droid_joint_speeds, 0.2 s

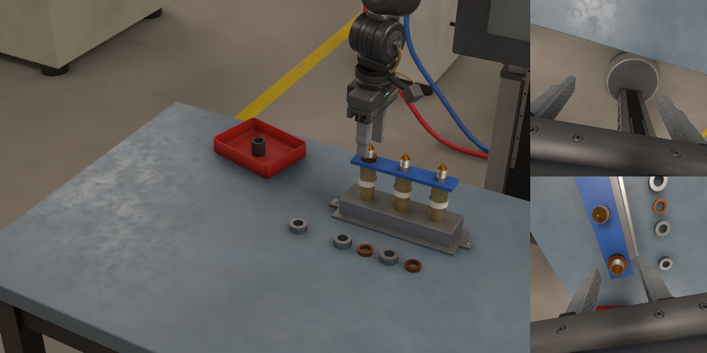R joints 117 23 -117 97 -71 23 -103, 546 -197 1014, 0 0 -100, 100 -8 0, 51. L joints 136 36 -100 140 -72 37 -163, 347 215 1117, 0 0 -100, 0 -100 0, 110. Torso joints 715. Base. Camera 1846 272 1851, -74 -39 -55, -46 89 -1

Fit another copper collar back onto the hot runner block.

[0.17, -0.16, 0.00, -0.38, -0.15, 0.31, -0.25, 0.54, -0.01, -0.01, -0.01, -0.02, -0.01, 0.00, -0.02, 0.00, -0.001, 0.000, 0.000, 0.00]
